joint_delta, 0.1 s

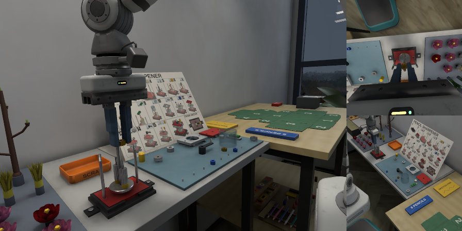R joints -26 17 107 0 56 36, 493 208 132, 0 0 -100, 18 98 0, 16. Torso joints 390. Camera 184 458 245, 57 -80 -19, -82 -58 -5

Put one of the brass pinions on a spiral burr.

R500515514500471500484
